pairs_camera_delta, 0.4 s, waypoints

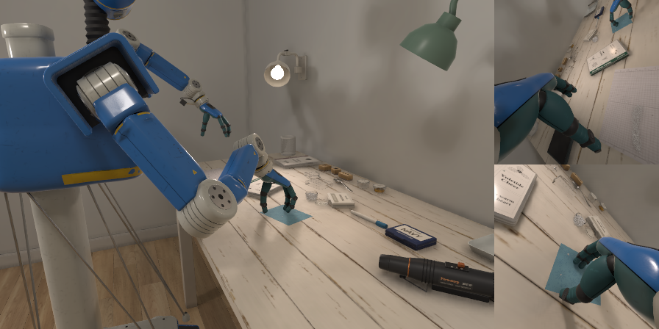R 90 137 1087, -4 97 22, 94 -4 35, 57, tips 15 11 124, 21 83 125, 4 83 125. L -143 -134 1527, 3 97 25, -94 -5 33, 96, tips 15 12 123, 21 -106 124, 4 -106 125. Camera 1189, -4 -97 -25

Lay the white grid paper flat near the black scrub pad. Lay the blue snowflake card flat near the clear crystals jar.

R: position x=+0 y=-5 z=-2 rotation rx=+0.0 ry=+0.4 rz=+0.3 grip=+1 thumb thumb_x=+0 thumb_y=+0 thumb_z=+0 index index_x=+0 index_y=+0 index_z=+0 middle middle_x=+0 middle_y=+0 middle_z=+0 | L: position x=+0 y=+1 z=-1 thumb thumb_x=+0 thumb_y=+0 thumb_z=+0 index index_x=+0 index_y=+0 index_z=+0 middle middle_x=+0 middle_y=+0 middle_z=+0
